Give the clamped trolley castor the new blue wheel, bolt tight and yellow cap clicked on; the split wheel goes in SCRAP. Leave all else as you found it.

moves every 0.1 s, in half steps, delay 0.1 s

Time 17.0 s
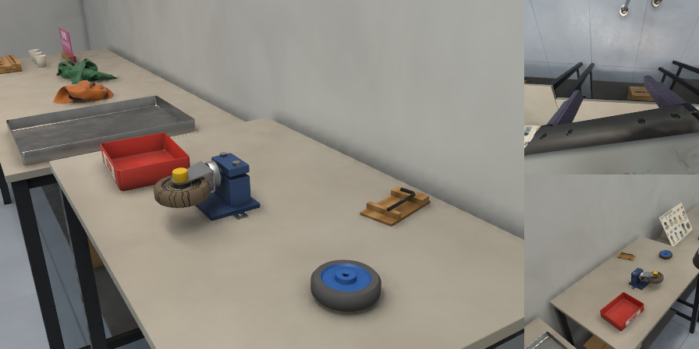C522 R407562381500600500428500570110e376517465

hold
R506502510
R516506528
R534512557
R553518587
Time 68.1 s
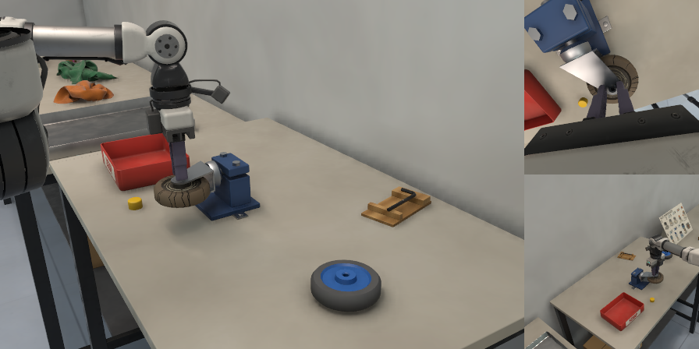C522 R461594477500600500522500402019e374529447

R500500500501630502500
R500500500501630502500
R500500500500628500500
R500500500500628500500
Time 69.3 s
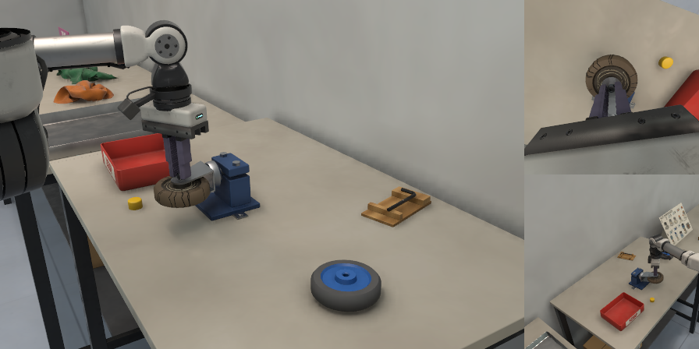C522 R461594477500600500416500555013e374536448

hold
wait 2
R498500501500450500500e500502500
R498500501500400500500
R498500501500372500500
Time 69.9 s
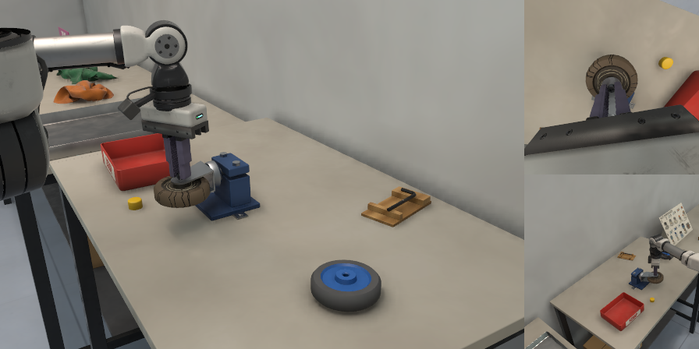C522 R461594477500600500411500546012e374536448

R498500501498370501500
R498500501497370499500
R498500501500368500500
R498500501500368500500
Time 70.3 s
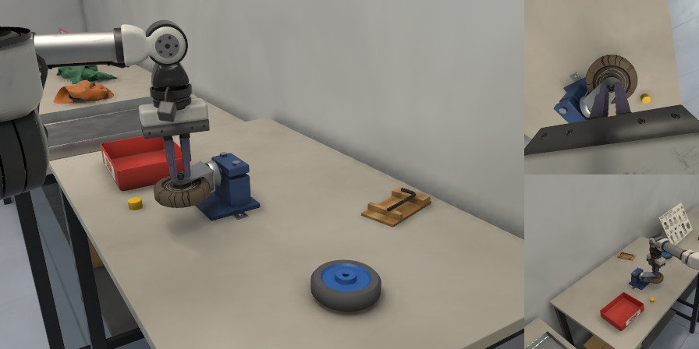C522 R461594477500600500408500461012e374534447

R498500501500368500500
R498500501500370500500e502490499
R498500501498370501500
R498500501498368501500
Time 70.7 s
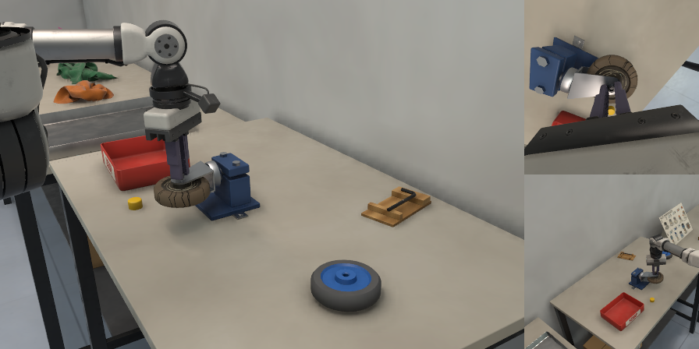C522 R461594477500600500473500404012e374531447

R498500501500368500500
R498500501500370500500
R499500503500370500500
R498500501498368501500
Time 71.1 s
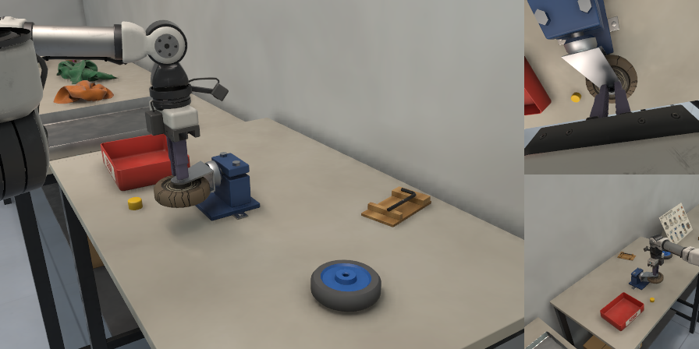C522 R461594477500600500559500419012e374528447

R498500501500368500500
R498500501500370500500
R498500501498370501500
R498500501498370501500e505476497
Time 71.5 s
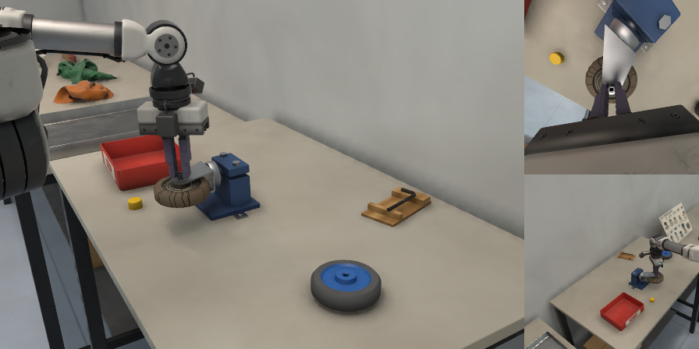C522 R461594477501600500600499496012e375522446

R498502501498368501500
R498502501498368501500
R498502501498378501510
R498502501499420503506
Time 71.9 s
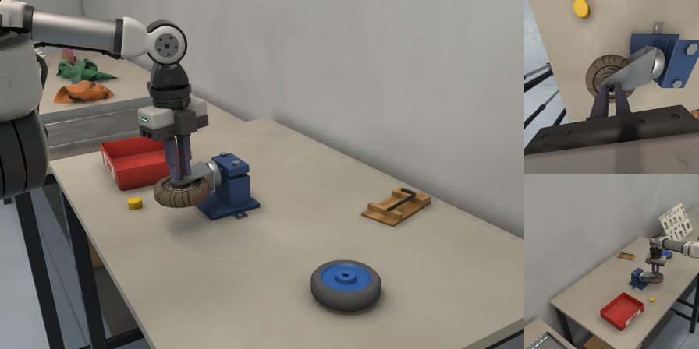C522 R461594477501600500565499576012e376517445

R498502501499466503500
hold
R500500500500506500500
R500500500502548499500
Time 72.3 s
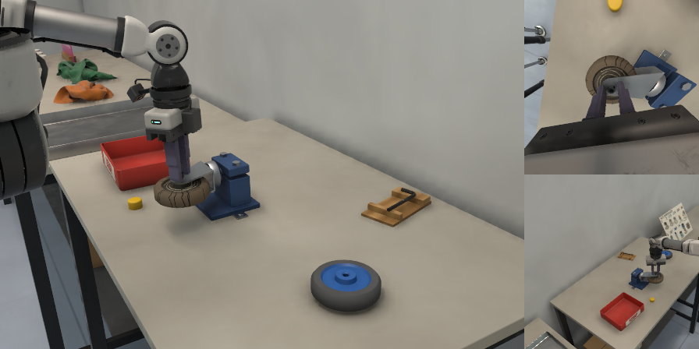C522 R460594477500600500535500594018e378515445

R500500500502596499500e490528503
R500500500500624500500
R500500500500628500500
R500500500502628499500
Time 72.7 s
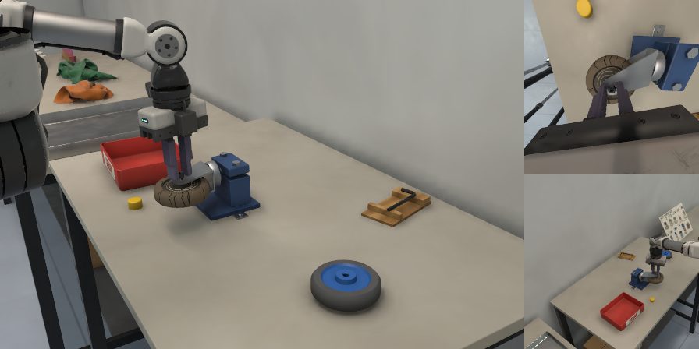C522 R460594477500600500578500562018e376519445

R500500500502628499500
R500498500502630499500
R500500500501630502500
R500500500501628502500e496528505
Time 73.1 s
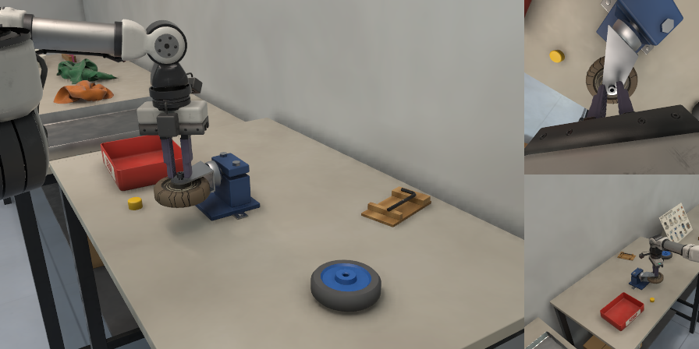C522 R461594477501600500597499478018e375523446

R500500500500628500500
R500500500502628499500
R500500500502630499500
R500500500500630500500
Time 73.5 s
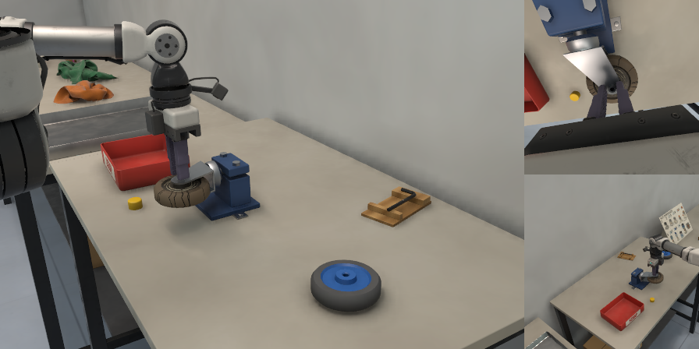C522 R460594477500600500543500410018e374529447

R498500501500628500500
R500500500500628500500
R500500500503628501500
R501500502503630501500
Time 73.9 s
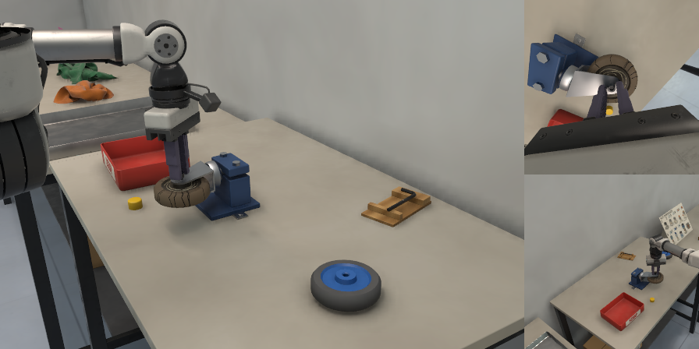C522 R460594477500600500456500410018e374532447

R500500500500630500500
R500500500500628500500
R500500500500628500500e498518501
R500500500503628501500
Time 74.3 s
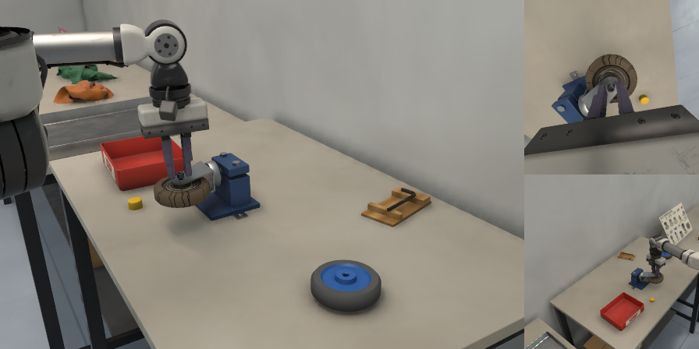C522 R460594477500600500402500478018e374534447

R500500500503622501482
R500500500501580502500
hold
hold
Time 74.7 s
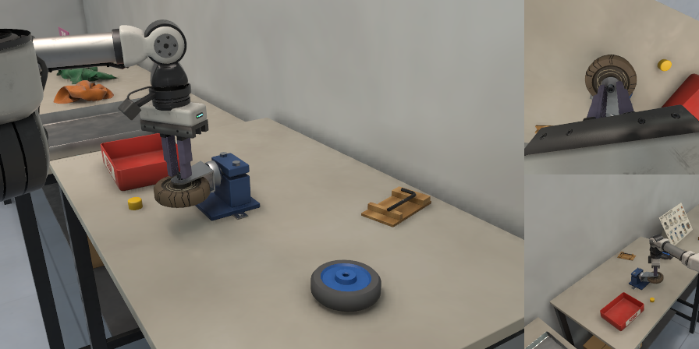C522 R461594477500600500415500553014e374537447

R498500501500492500500
R498500501500450500500
R498500501500404500500
R498500501500376500500
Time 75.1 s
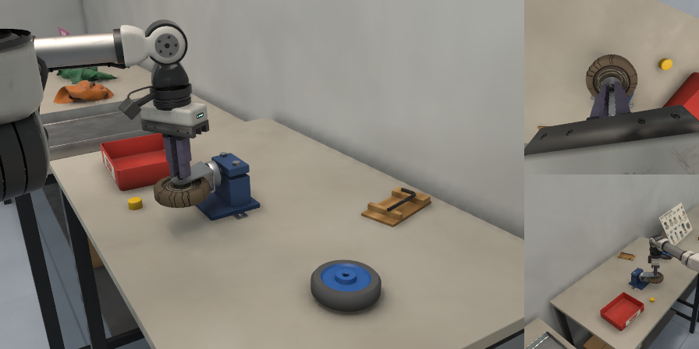C522 R461594477500600500411500545012e374537448

R498500501500370500500e496492498
R498500501497368499500
R498500501497368499500
R498500501500368500500
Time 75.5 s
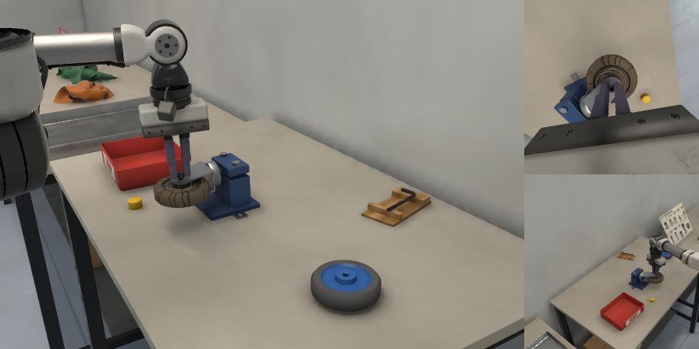C522 R461594477500600500408500461012e374535447

R498500501500370500500
R498500501500370500500
R498500501498368501500
R498500501498368501500
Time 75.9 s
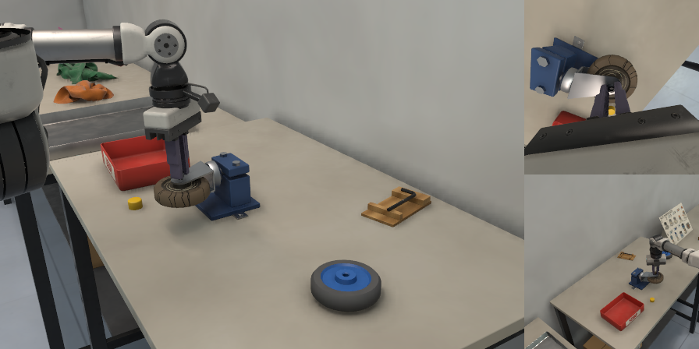C522 R461594477501600500473500404012e374531447

R498500501498368501500e502486499
R499500503500370500500
R499500503500370500500
R499500503500368500500
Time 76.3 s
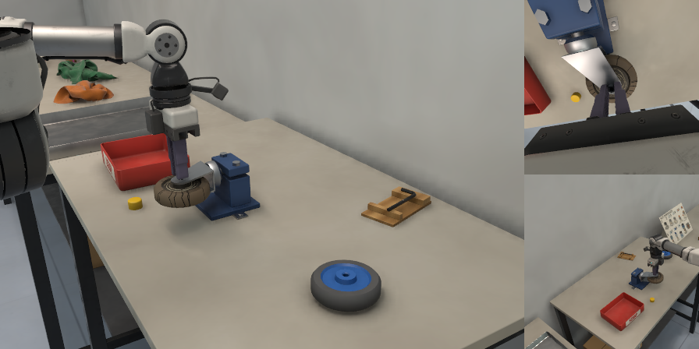C522 R461594477500600500559500419012e374528447

R499500503500368500500
R498500501498368501500
R498502501498370501500
R498502501498370501500
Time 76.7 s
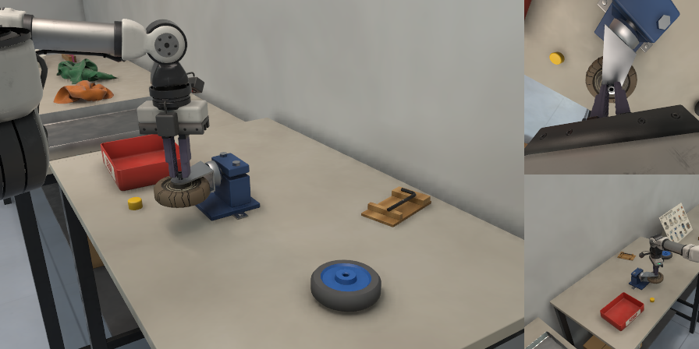C522 R461594477501600500600499496012e375523446

R498502501499370503500e508474498
R498502501499368503500
R498500501499376503500
R498498501500418500500
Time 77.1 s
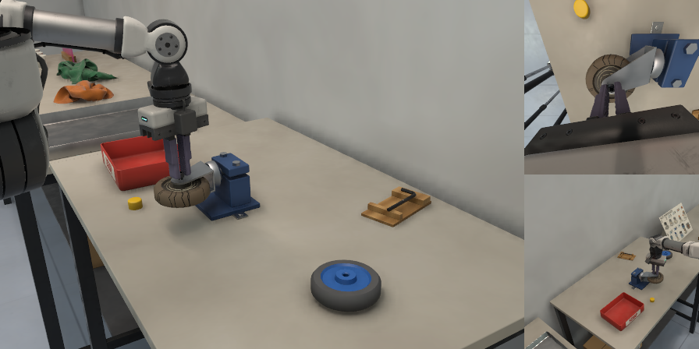C522 R461594477501600500566500575012e377518445

R498496501500466500500
hold
hold
R498498501
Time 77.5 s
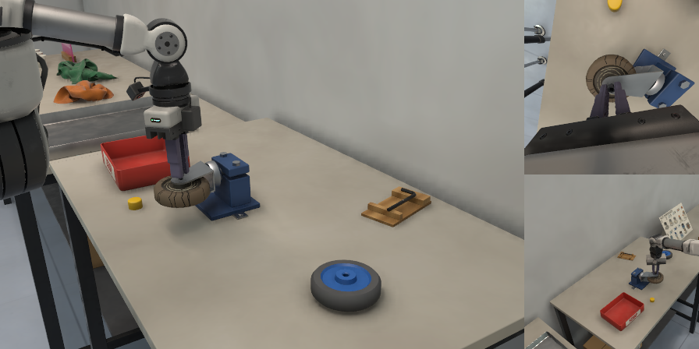C522 R461593477501600500535500594012e377515445

hold
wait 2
R500484500
R500468500
R500452500e497484490
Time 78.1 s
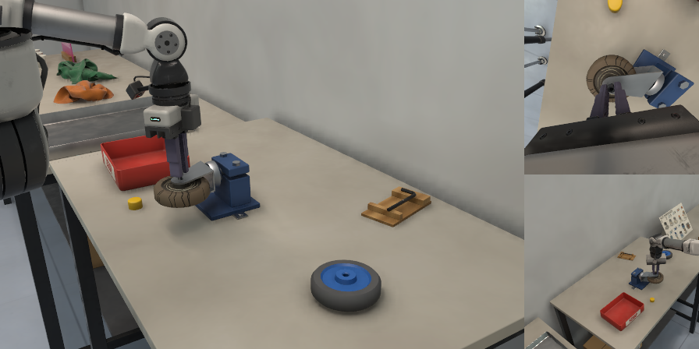C522 R460592477500600500535500594012e377514444

R500446500e495500496
R504438500e496510500
R516440495500502500500e506504506
R548462487500510500500e534492522
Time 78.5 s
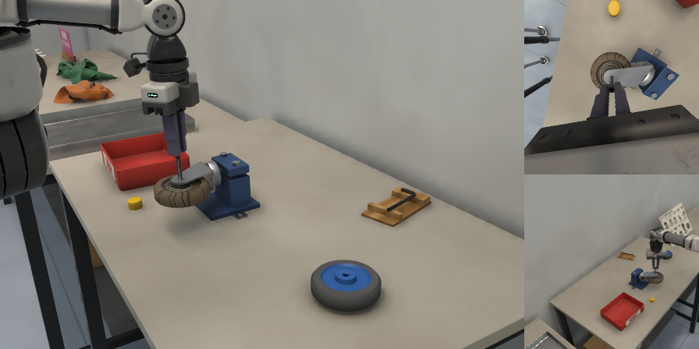C522 R461581477501600500535500594012e376513443

R585488479500518500500e565492543
R615516474498522501500e591502560
R625532472500524500500e605514563
R627546471500528500500
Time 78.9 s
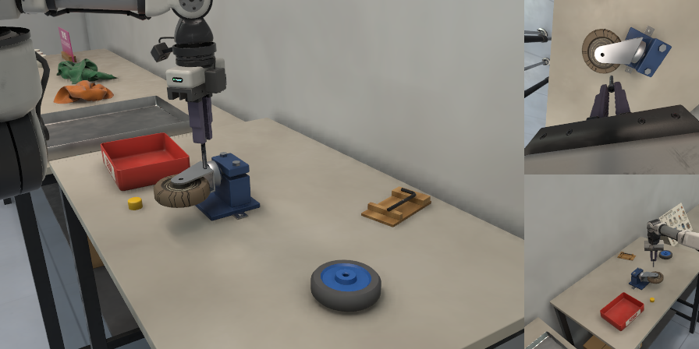C522 R476577473500600500544500590012e387512450

R623556471502528499500
R600578476502526499500
R573596482501524497500
R539592491499516498500
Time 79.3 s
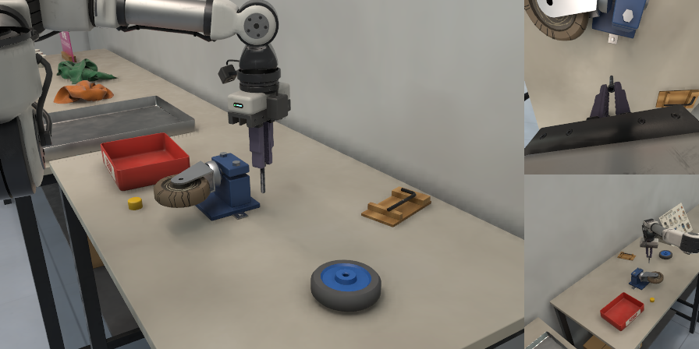C522 R500589467499600500560500580012e410518461

R517574497
R503548501
R500526500
R497510499
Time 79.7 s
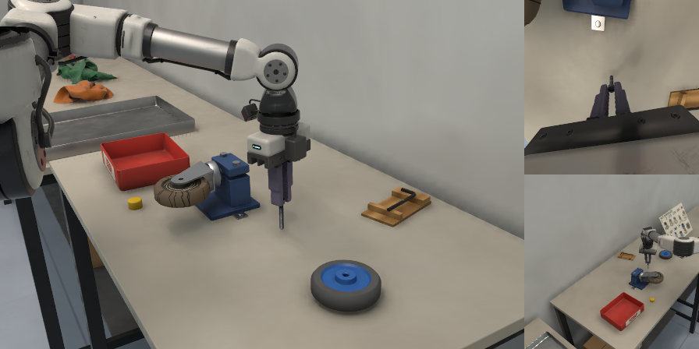C522 R505605466500600500566500575012e416526464

R500504500
hold
hold
hold
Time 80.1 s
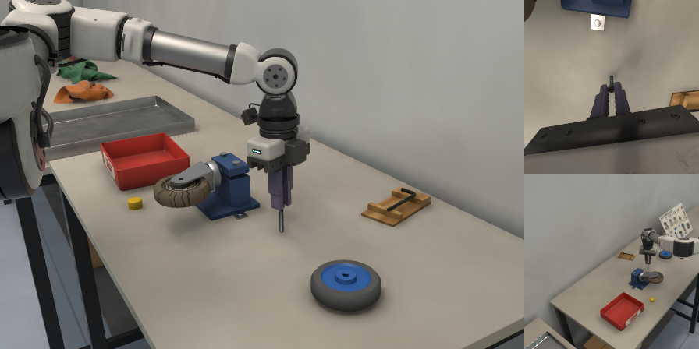C522 R505605466500600500566500575012e416526465

R498504501500500500510
hold
hold
hold
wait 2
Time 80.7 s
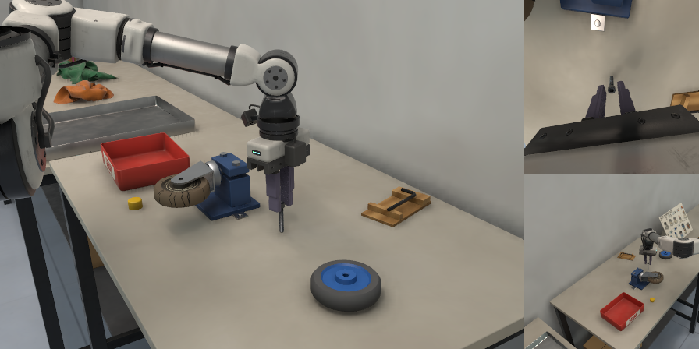C522 R505606466500600500566500575022e416527465

R500490500
R500474500
R498452501500506500540
R494430501500514500540e486476492
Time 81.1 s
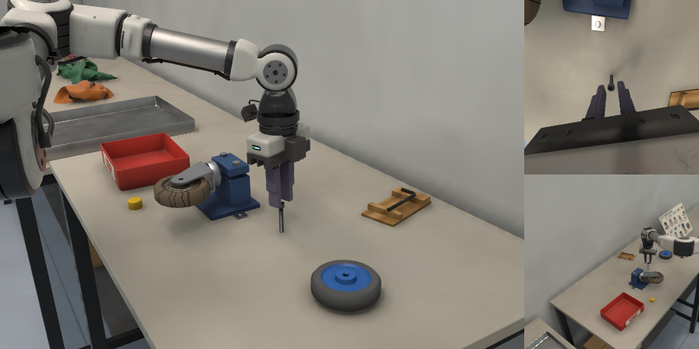C522 R505603466500600500566500575022e416525464

R483422503500534500540
R469430507500556500540
R452448513500574500540
R438466516500582500540
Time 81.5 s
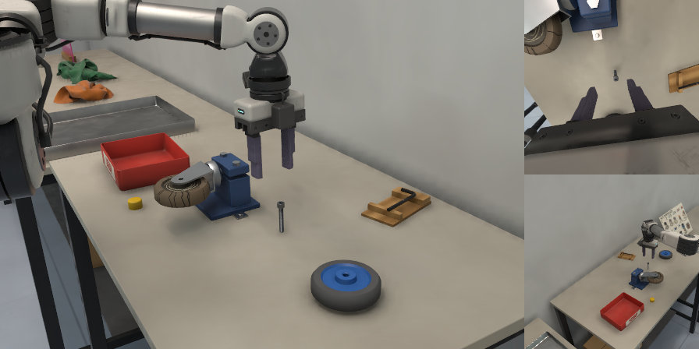C522 R501588467500600500585500553061e411520462

R425480519500584500540
R416492520500584500527
R412498520500584500500
R412500520502584499500
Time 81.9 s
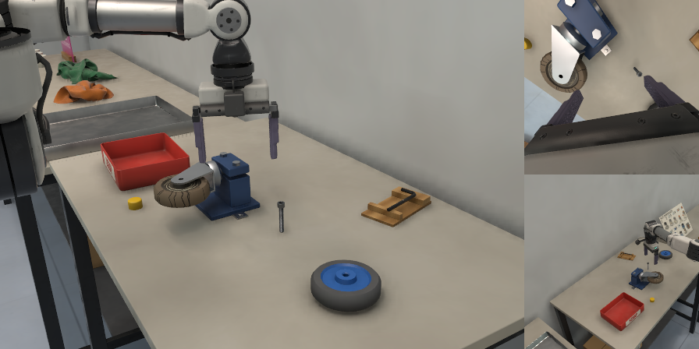C522 R485585471500600500600500498110e397522458

R415504521502584499500
R419512520501584502500
R430524519501582502500
R441536514501578502500
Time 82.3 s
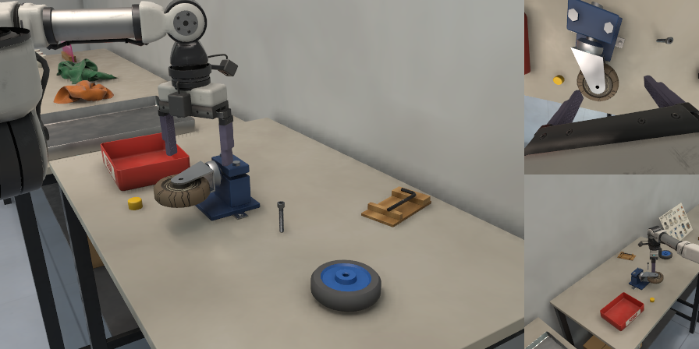C522 R468586475500600500582500443110e381527451

R459538510500566500500
R476532507500546500500
R489522502500526500500e491524496
R496510500500512500500e497514499
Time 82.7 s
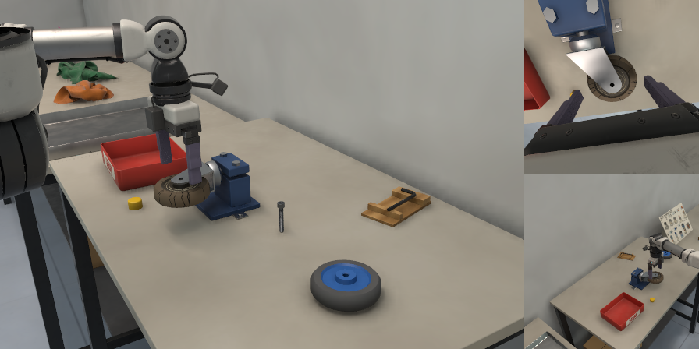C522 R461593477500600500553500415110e374533447

R500502500
hold
hold
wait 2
R502510499
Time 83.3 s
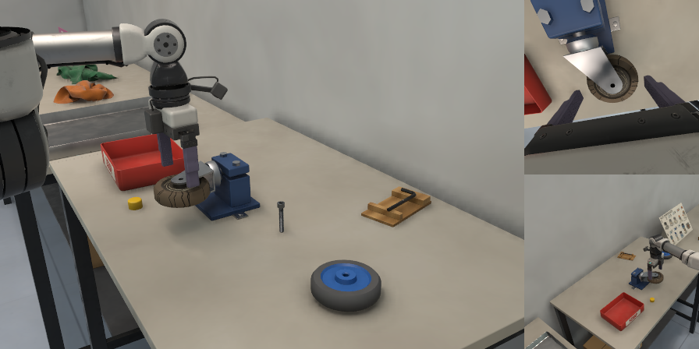C522 R460594477500600500550500413110e374534447

R502522496
R502536496
R502544499
R502538499
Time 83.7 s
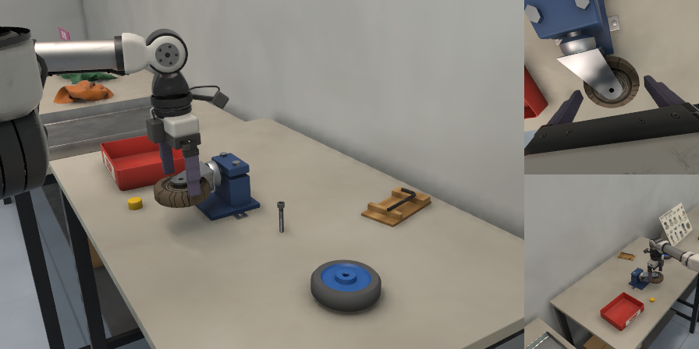C522 R461599477500600500550500413110e374536447

R502528499
R500514500
hold
hold
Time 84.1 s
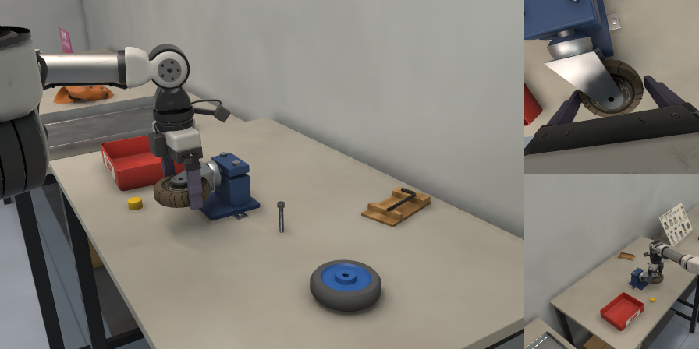C522 R461604477500600500550500413110e374539448

R500500500500500500460
R500500500500500500460
R500500500500500500460
R500500500500500500460
R500498500500500500490
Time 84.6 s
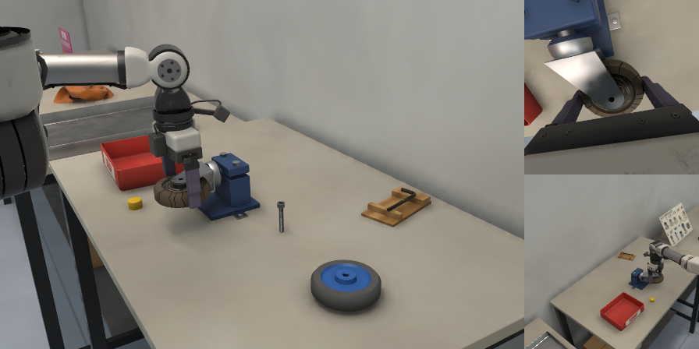C522 R461604477500600500550500413100e374539448

R500498500500500500490
R500498500500500500490
R500500500
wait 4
R482498490
R464498479
R438498467
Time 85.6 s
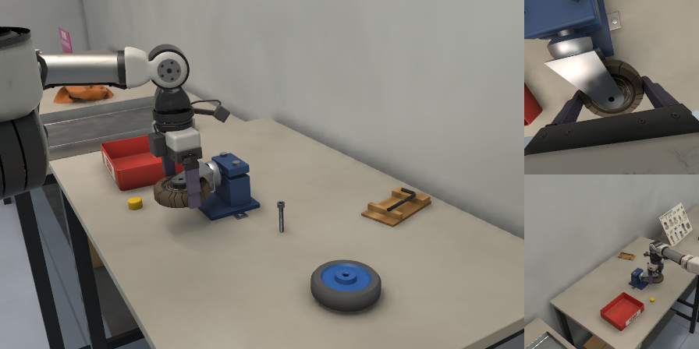C522 R460604476500600500550500413100e373539447

R424498459
R422492458
R434480463
R455468475
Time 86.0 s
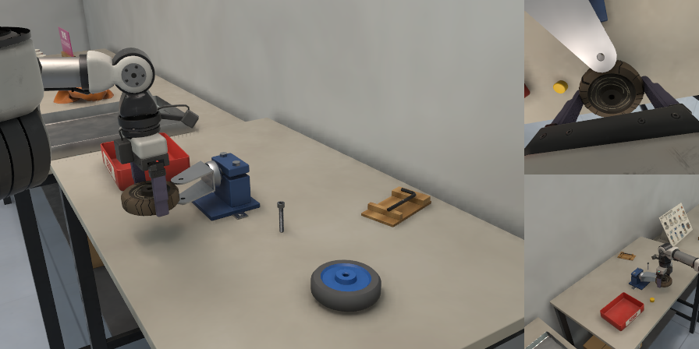C522 R446603469501600500550500413100e361538435

R472464491501500502500
R482474520
R487488552
R487498592e519512528
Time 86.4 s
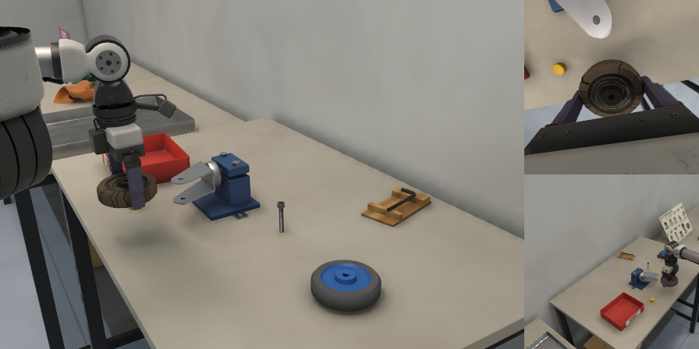C522 R439597467500600501550500413100e356534428

R486500622
R485502639
R484500642500500500500
R484500645
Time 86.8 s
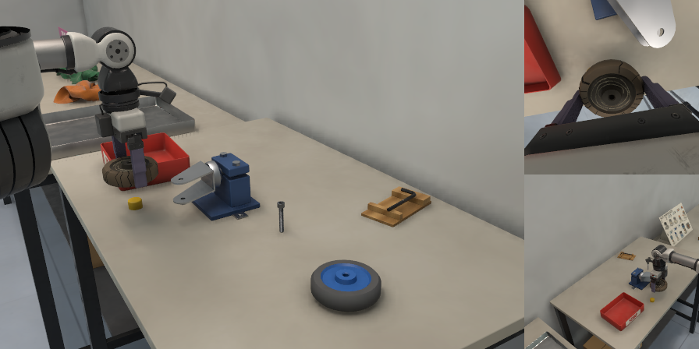C522 R436597489500600500550500413100e362536436

R484500645
R484502645
R485504644
R486508641
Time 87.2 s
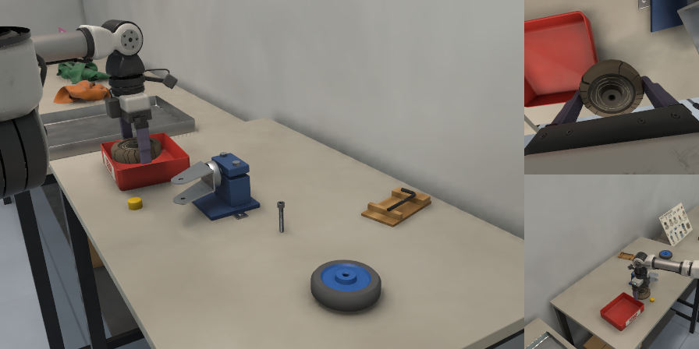C522 R433597518500600499550499413100e374537448

R487514631
R489518599
R493518567501500502500
R496512533
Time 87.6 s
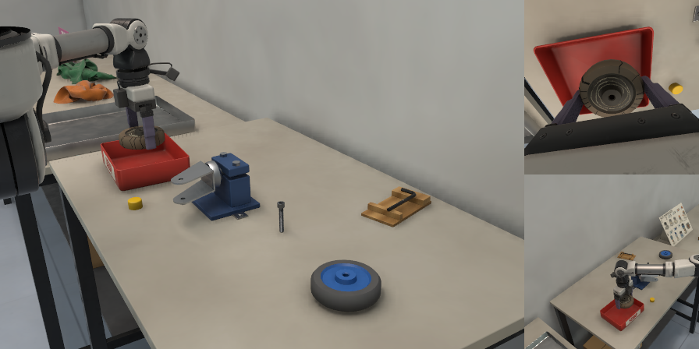C522 R430599543501600499550499413100e394540460

hold
hold
hold
hold
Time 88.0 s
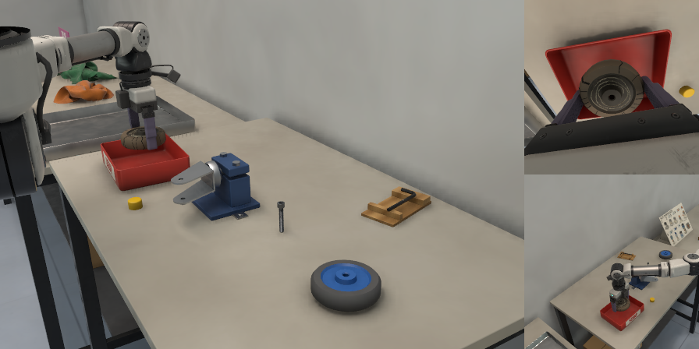C522 R430601547500600500550500413100e399541462

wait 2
R500520500
R500542500
R500562500
R503566501
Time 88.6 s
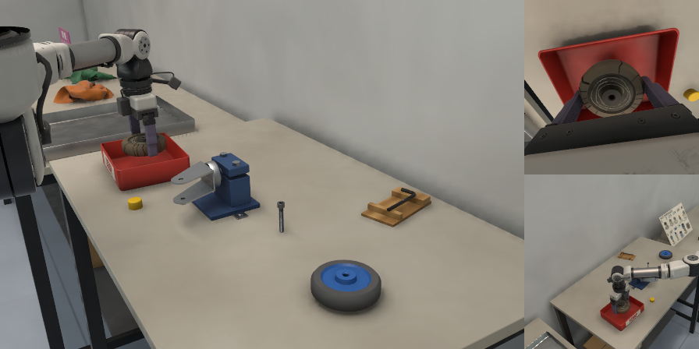C522 R430606547500600500550500413100e399543462

R502556499
R500538500500500500510
R498516501
hold
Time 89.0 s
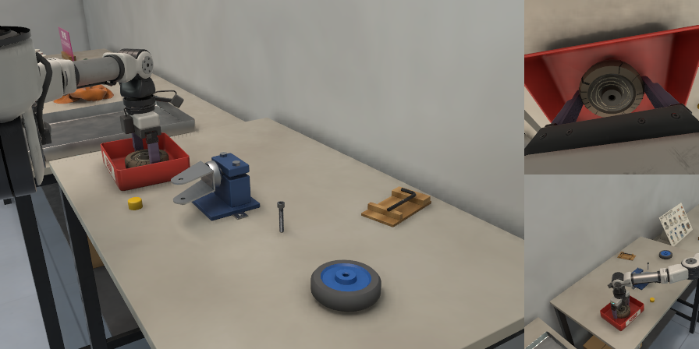C522 R430615547500600500550500413100e400548462

hold
hold
hold
hold
hold
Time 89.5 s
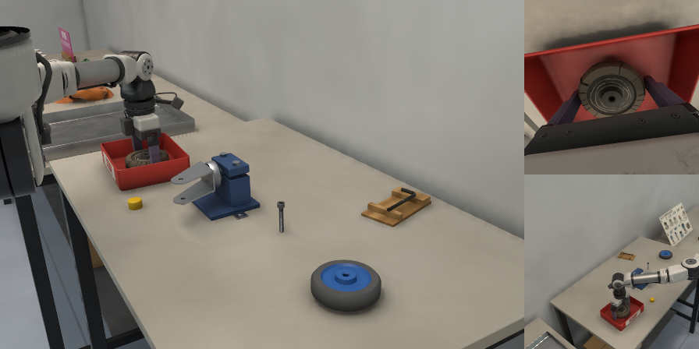C522 R430616547500600500550500413109e400549462

R499484498
R499464498
R500440500
R502428499
R509416488
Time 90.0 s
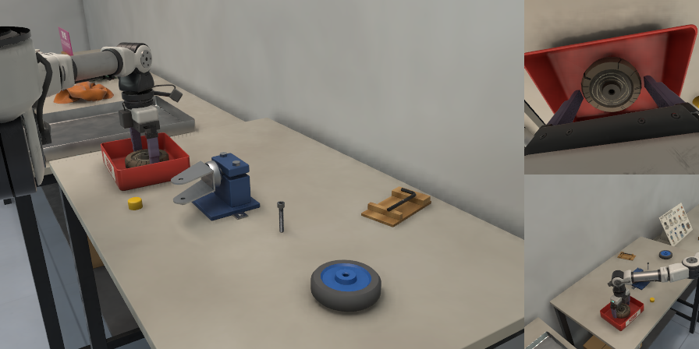C522 R430610547500600500550500413110e399546462

R520410472
R542412442
R562424417500500500500
R576446397e451472473
